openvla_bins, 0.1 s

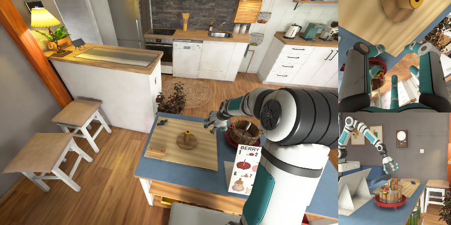R 285 76 874, 0 39 92, 38 -85 36, 82, tips 0 -49 147, 46 -15 146, 29 40 146, -29 39 146, -47 -15 147. Base. Camera 877, 0 -73 -69

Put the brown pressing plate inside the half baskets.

110 132 132 123 119 134 132 128 128 128 128 128 128 128 128 128 128 128 128 128 128 128 128 128 128
